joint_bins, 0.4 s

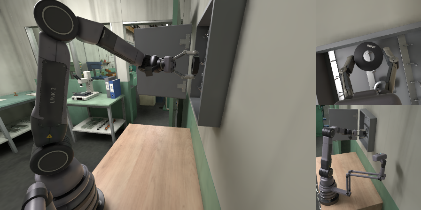R joints 2 10 107 -96 79 26, 394 -206 590, 19 -98 0, -2 -1 -100, 58. Camera 42 -431 606, 63 69 -35, 74 -67 0

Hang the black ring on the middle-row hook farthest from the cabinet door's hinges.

133 132 118 132 122 121 134
